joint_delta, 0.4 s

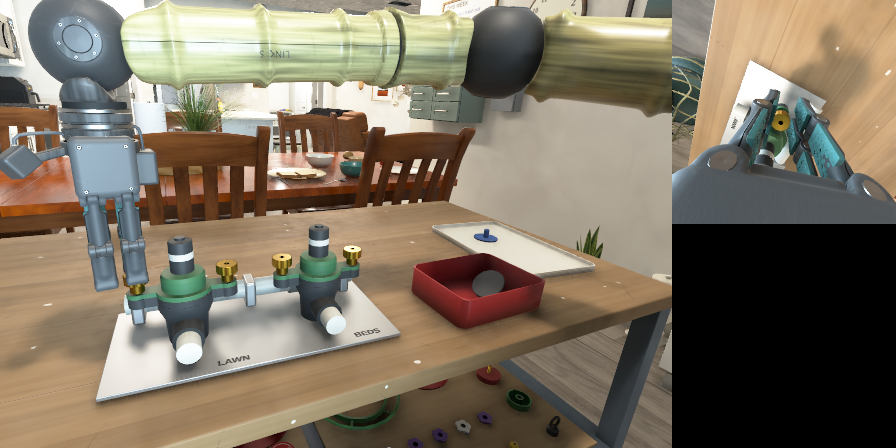R joints 97 -14 84 66 100 86 -10, 684 407 917, 0 0 -100, 100 -1 0, 23. Torso joints 567. Camera 221 424 1105, 79 -53 -31, -55 -83 4

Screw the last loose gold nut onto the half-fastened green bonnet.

R505498492494508495672494
